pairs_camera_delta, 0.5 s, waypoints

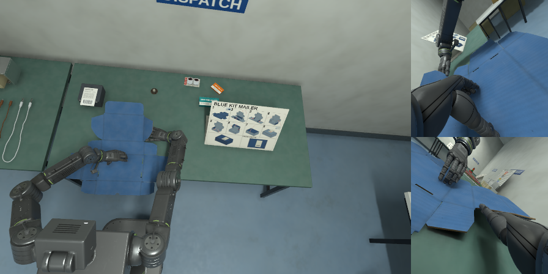R -292 15 1495, -38 23 89, -85 -46 -25, 24, tips 51 86 61, 21 117 85, 3 129 86, -15 121 82, -33 102 74. L -488 137 1411, -8 34 94, -96 21 -16, 81, tips 13 10 103, 17 -89 104, 2 -88 106, -11 -91 102, -23 -88 86. Base. Camera 2227, 12 -36 -93

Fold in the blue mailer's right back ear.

R: position x=-2 y=-1 z=+0 rotation rx=-0.2 ry=+0.1 rz=+0.1 grip=+1 thumb thumb_x=-12 thumb_y=+4 thumb_z=+2 index index_x=+3 index_y=+8 index_z=-13 middle middle_x=+0 middle_y=+0 middle_z=+0 ring ring_x=+0 ring_y=+0 ring_z=+0 little little_x=+0 little_y=+1 little_z=-2 | L: position x=-3 y=+8 z=+10 rotation rx=-1.4 ry=-1.7 rz=+1.1 thumb thumb_x=+0 thumb_y=-1 thumb_z=+0 index index_x=+0 index_y=+0 index_z=+0 middle middle_x=+4 middle_y=-6 middle_z=+0 ring ring_x=+0 ring_y=+0 ring_z=+0 little little_x=+0 little_y=-1 little_z=-1 | base forward=+2 left=-4 turn_left=+0.2
